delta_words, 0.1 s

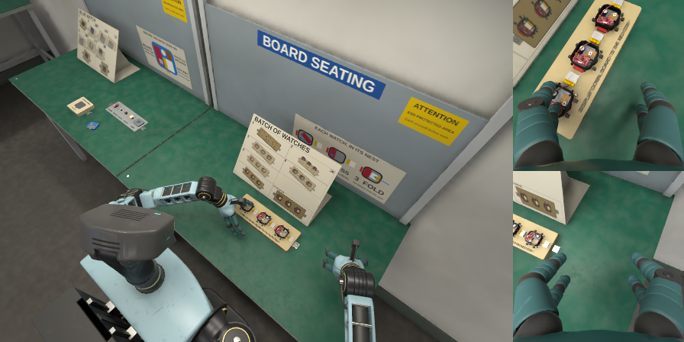R 283 906 310, 14 82 55, 97 1 -25, 87, tips 19 -52 131, 19 52 131, -19 52 131, -19 -52 131. L -51 1028 522, 57 82 -10, -21 3 -98, 112, tips 19 66 131, 19 -66 131, -19 -67 131, -19 66 131. Base. Camera 1891, 0 81 59, 100 0 0

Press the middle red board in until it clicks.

R away 1 tipaway 0 close 1t500500500i500500500m500500500r500501500 L up 5 away 1 tipnear 1t500499500i500500500m500502501r500500500 B500500500
